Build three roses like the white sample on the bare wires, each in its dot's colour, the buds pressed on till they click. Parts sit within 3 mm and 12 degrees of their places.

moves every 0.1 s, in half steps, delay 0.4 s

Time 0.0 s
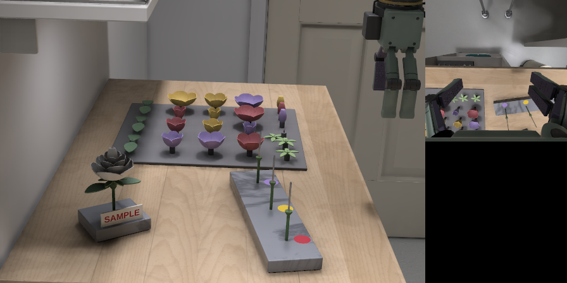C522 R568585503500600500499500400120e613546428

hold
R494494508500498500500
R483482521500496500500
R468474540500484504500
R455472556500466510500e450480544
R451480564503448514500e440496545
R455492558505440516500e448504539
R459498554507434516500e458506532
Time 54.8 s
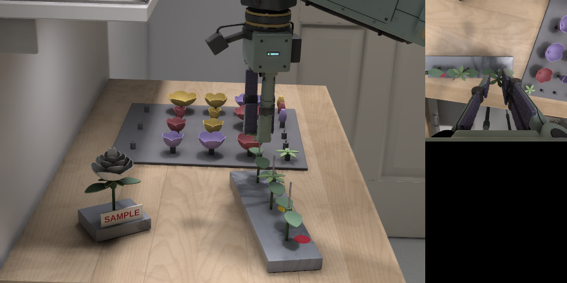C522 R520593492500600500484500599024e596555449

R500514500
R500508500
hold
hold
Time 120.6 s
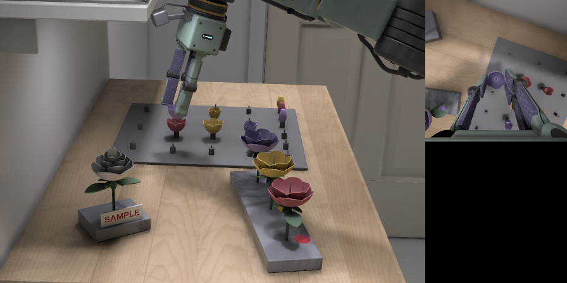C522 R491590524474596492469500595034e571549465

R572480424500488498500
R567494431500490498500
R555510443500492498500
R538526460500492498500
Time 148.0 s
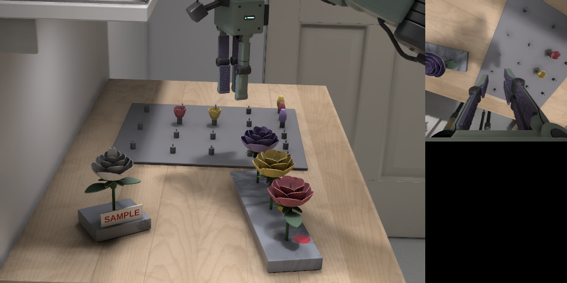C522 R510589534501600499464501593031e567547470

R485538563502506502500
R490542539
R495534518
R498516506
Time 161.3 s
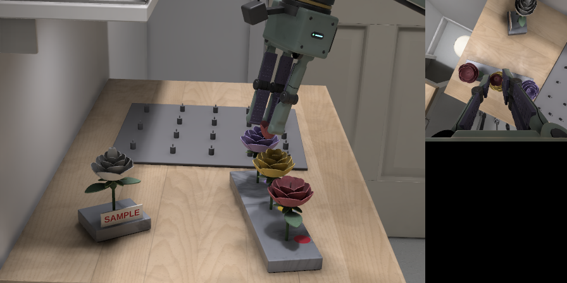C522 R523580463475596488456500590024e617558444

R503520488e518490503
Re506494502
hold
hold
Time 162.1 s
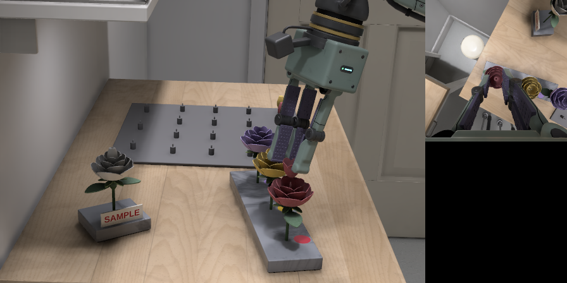C522 R527585450475596487454500589024e626558444

R500510500
R500508500
R500506500
R502504500
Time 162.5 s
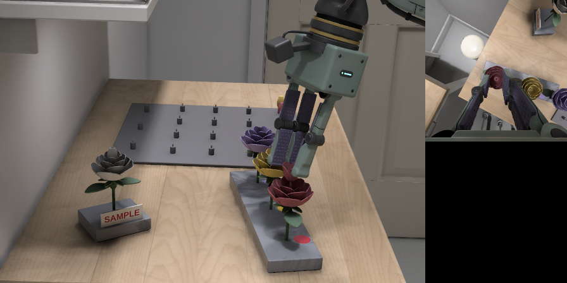C522 R527587450475596487454500589024e626559443

hold
R500502500
hold
hold
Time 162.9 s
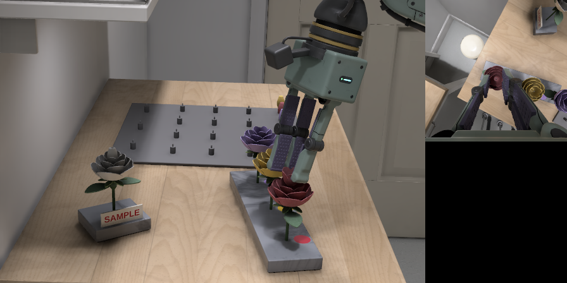C522 R527589450475596487454500589024e626560443

R500498500500500500507
hold
hold
hold
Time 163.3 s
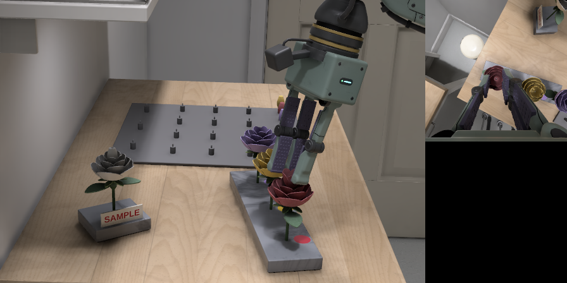C522 R527589450475596487454500589024e626560443

R500496502
R500476508
R501456520500502498493
R505462552502508494500
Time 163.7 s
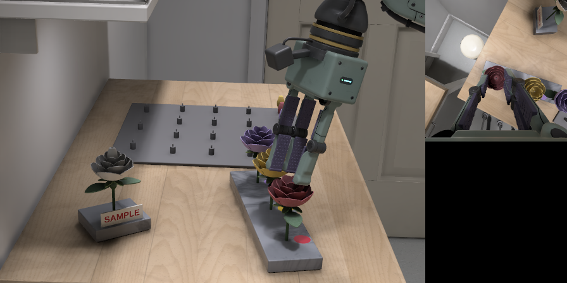C522 R527589450475596487454500589031e626560443

R506482588502512492500
R507496606500512492500
R509502608500512492500
R509504610502514492500
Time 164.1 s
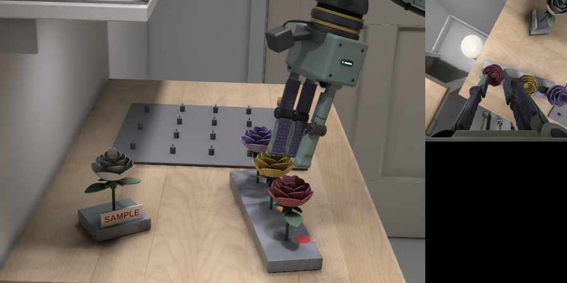C522 R528582456477597488457501590024e624556444

R507504606502514492500
R507506610504514490500
R507508608504514492500
R507510608504514492500e433498513
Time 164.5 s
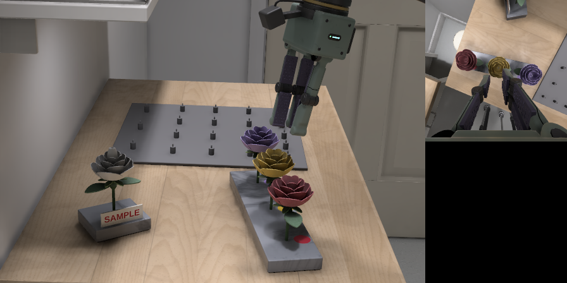C522 R529582478481598490465503594024e618551446

R509512608504514492500e418514512
R507516608504514492500e419506520
R507520608502514492500e427488530
R509522606502514492500
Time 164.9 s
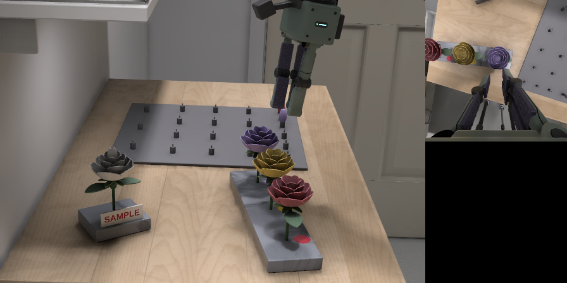C522 R531583501486599493475504597024e606547450

R509524608504514492500
R507526606506514494500e416506540
R507526606506514494500e404524545
R507528604504514494500e412516552
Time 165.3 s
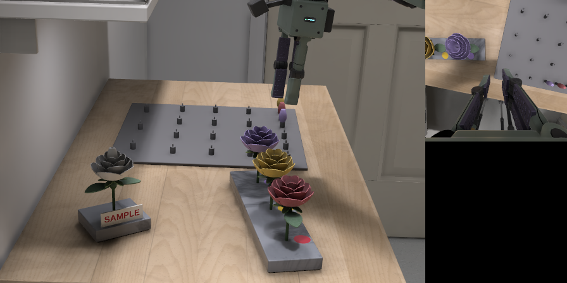C522 R533587524491599495486504599024e590545456

R507528604504512494500
R506530592504512494500e433510555
R505534572504510496500e432538545
R502538546504506496500e449544526
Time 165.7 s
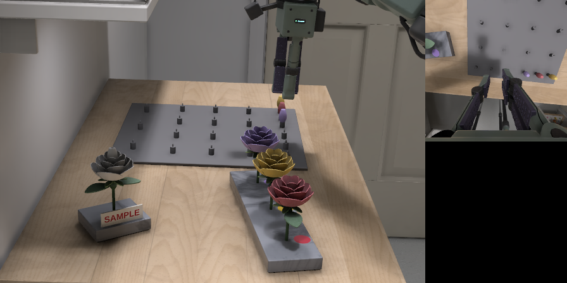C522 R534593546496600498496502600024e572547466

R501538526e475528511
R503524512502502500500
hold
hold
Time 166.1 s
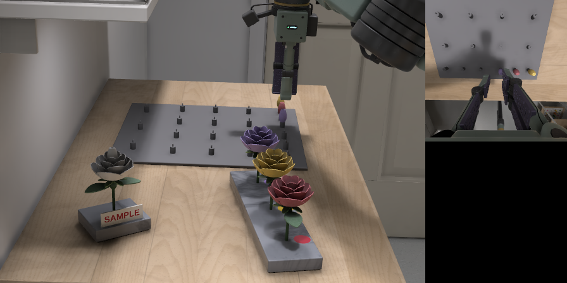C522 R536600562500600499503501600024e558552476

hold
hold
R500512498
R500524498
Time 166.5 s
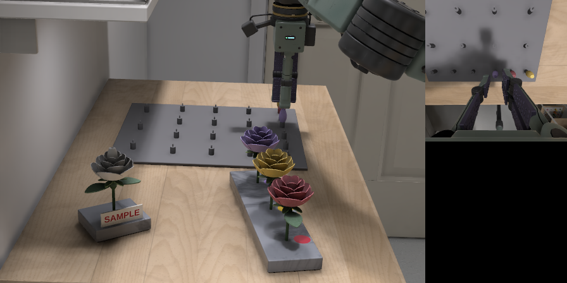C522 R536603563500600500503500600024e557554476

R498526498
R498520498
R500512500
hold
R500500500
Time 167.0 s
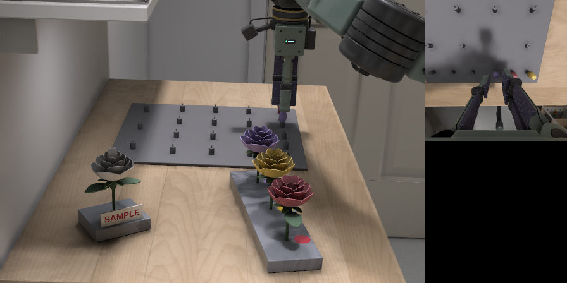C522 R536606563500600500503500600024e557555476

R500500500500500500487
hold
R500500500
hold
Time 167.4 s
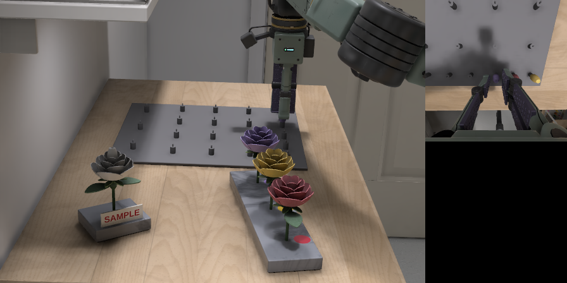C522 R536608563500600500503500600024e557556475

hold
R500500500500500500497
hold
hold
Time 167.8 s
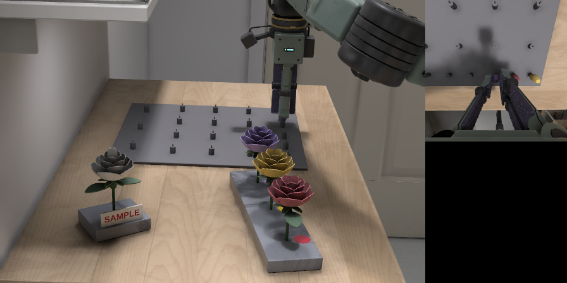C522 R536608563500600500503500600012e557556475

R500494500500500500496
R500484500500500500509
R500464500
R500446496500500500490
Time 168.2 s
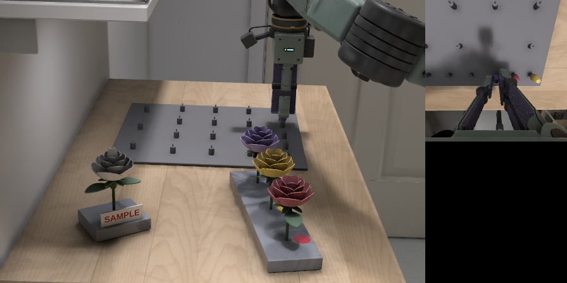C522 R536608563500600500503500600012e557556475

R495432476500498500509
R488426453500496500500
R482444427500494500500
R480466411498492500500e544512450
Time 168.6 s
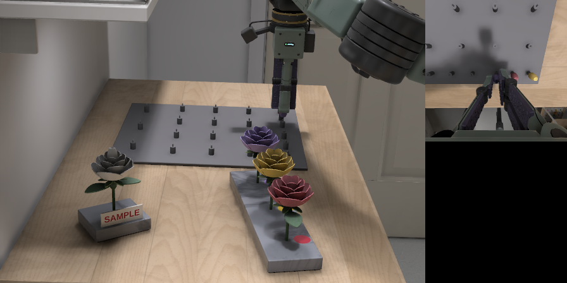C522 R536603563500600500503500600012e558553476

R477474399498492500500
R475476399500492498500
R477478401500492498500e560494459
R477478401498492500500e566480465
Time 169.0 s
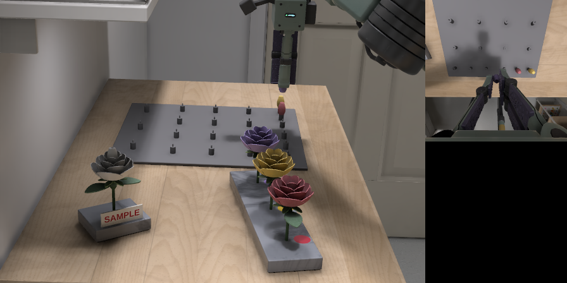C522 R533590551500600501500499600012e566551468

R477478399498492502500e559490469
R475482397498492500500e547504472
R475488399498492500500e549494478
R475490399498492500500e551482484
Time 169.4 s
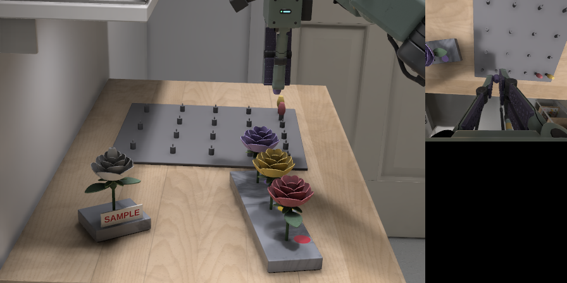C522 R528585530501600501494499600012e579552458

R480498411498492500500e539492486
R482508427
R487522447498496500500
R493528470
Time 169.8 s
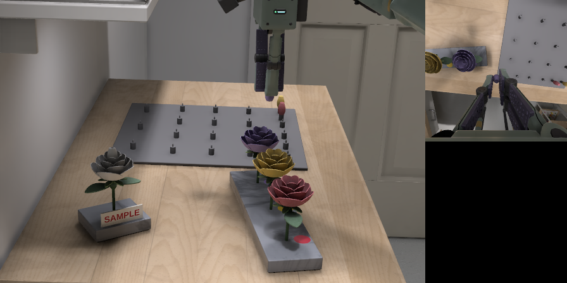C522 R523581508500600500488500599012e589550453

R497520488
hold
hold
hold
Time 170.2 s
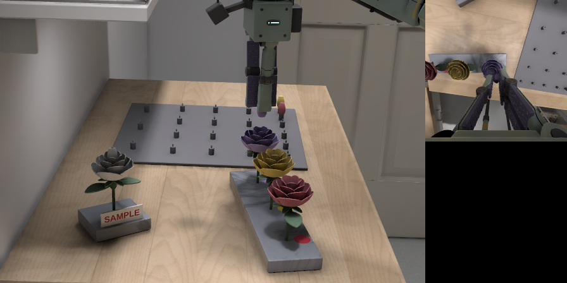C522 R520584494501600500484500599012e593553451

R500504500
R500508500
R500510500
R500510500
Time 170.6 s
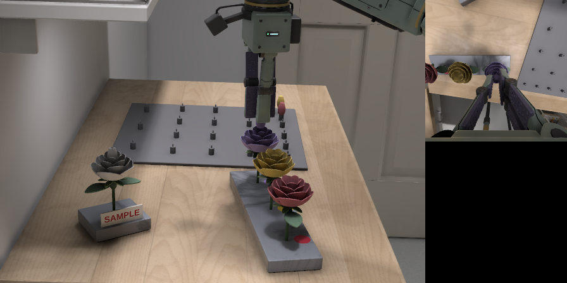C522 R520586493500600500484501599012e593553450

R500508500
R500506500
R500504500
R500504500500500500510
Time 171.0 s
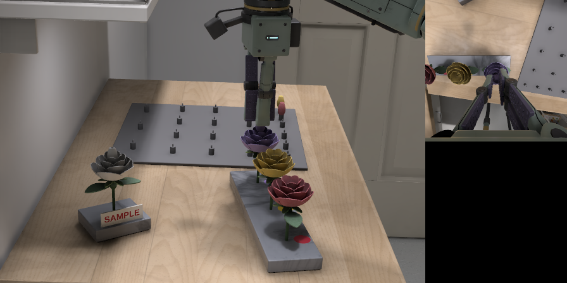C522 R520587493500600500484500599012e593554450

R500504500500500500505
hold
hold
R500498500500500500492
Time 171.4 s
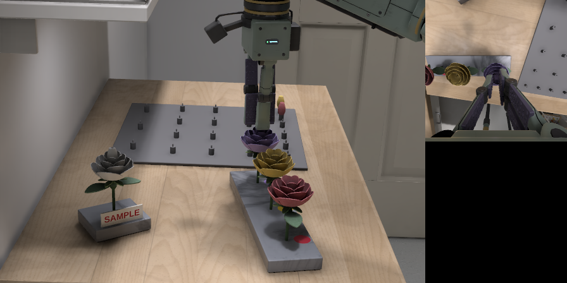C522 R520588493500600500484500599013e593555450

hold
hold
hold
R500502500
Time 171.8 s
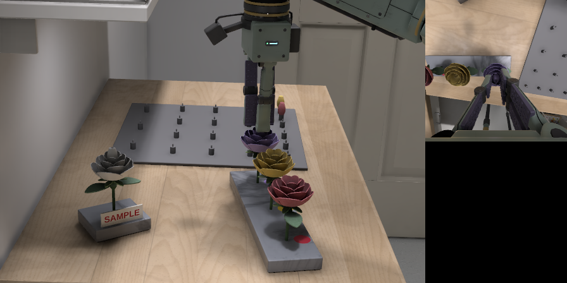C522 R520589493500600500484500599014e594555450

R500508500500500500497
R500514500
R500520500
R500524500
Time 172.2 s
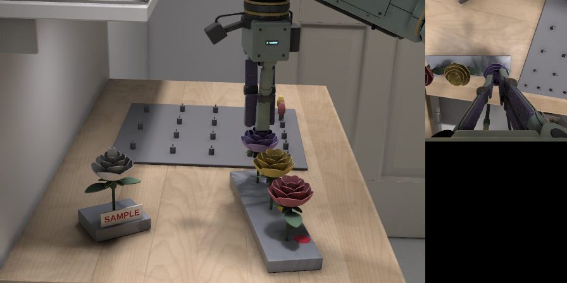C522 R520589493500600500484500599010e593555450

hold
hold
R500512500502500498500
R500502500
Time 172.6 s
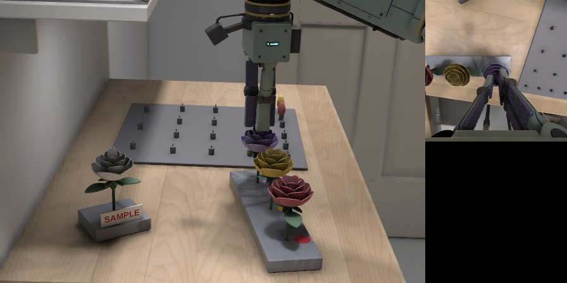C522 R520589493499600499484501599010e594555450

R500500502
R500498502
hold
hold
hold
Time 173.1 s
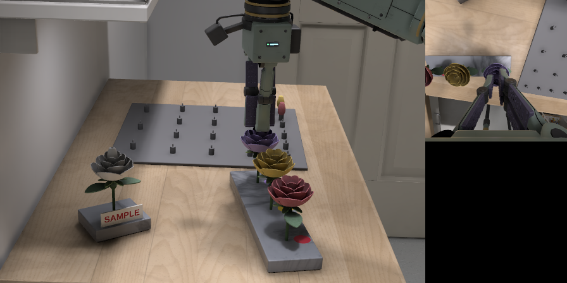C522 R520589493500600500484500599010e594555450

hold
R500500500500500500514
hold
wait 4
R500496502
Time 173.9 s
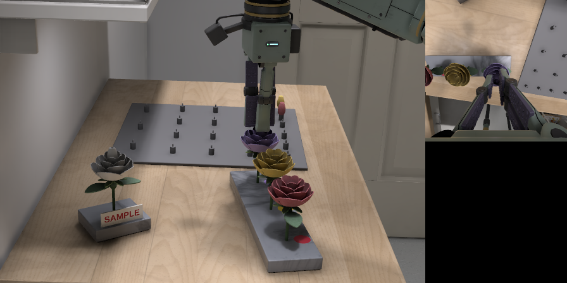C522 R520589493500600500484500599018e594555450

R500474506
R503454514
R510462548500502500500
R516484585500506500500
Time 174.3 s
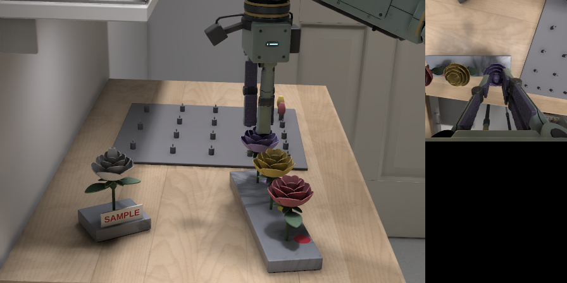C522 R520589493500600500484500599024e594555450

R519504607500508500500
R519514607500506500500
R519518605502506500500
R519518607502506500500
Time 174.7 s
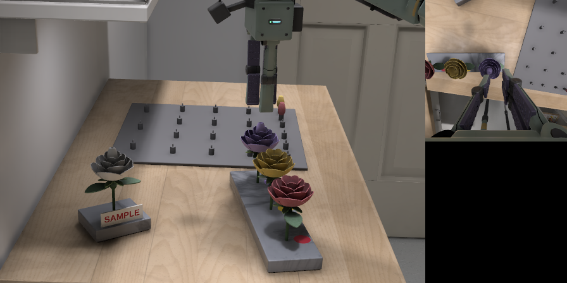C522 R522582503500600500486500599024e591550453

R519520609500506500500
R521522609500506500500
R521522605502508500500e434508543
R519522605502508500500e422524548
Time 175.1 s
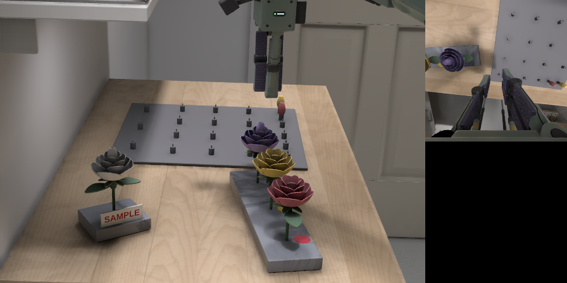C522 R526585526500600500491500600024e582546459

R519524605502506500500e429512558
R519524605502506500500e431512563
R521522607502506500500e427520572
R519524605502506500500e434516577
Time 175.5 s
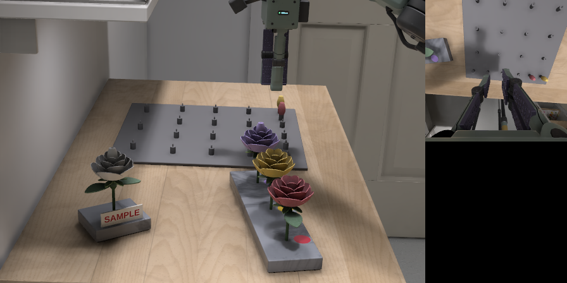C522 R530590549500600499496501600024e568546469

R517528593500506500500
R514530575
R510536550502504500500
R505538526
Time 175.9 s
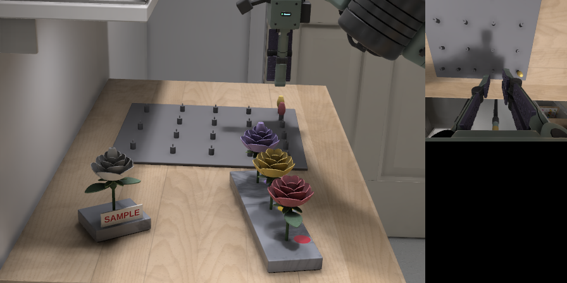C522 R534595571500600500500500600024e554548485

R500524510
R500508502
hold
hold
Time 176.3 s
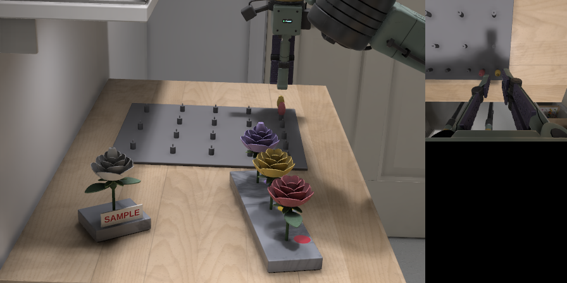C522 R536602583500600499503501600024e548549494

R500510498
R500522498
R500526498
R500522498
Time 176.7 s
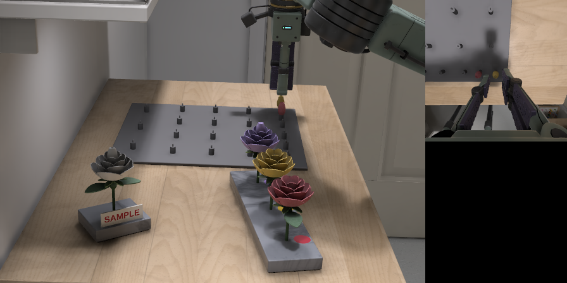C522 R536603583500600500503500600024e548550494

hold
hold
R500500500
R500500500500500500487
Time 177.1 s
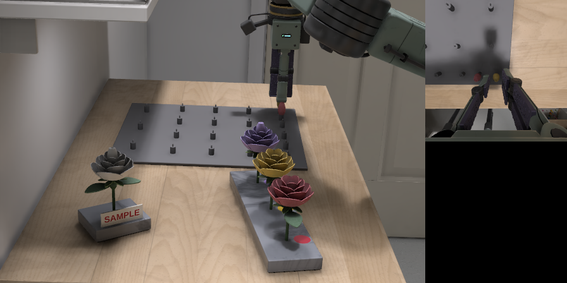C522 R536608583500600500503500600024e547551493

hold
hold
hold
hold
R500500500500500500497
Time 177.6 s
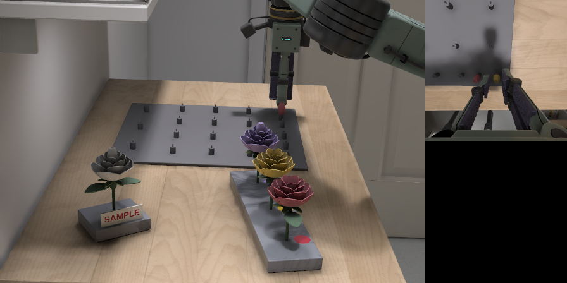C522 R536608583500600500503500600019e547552493

hold
hold
R500494500
R500484500
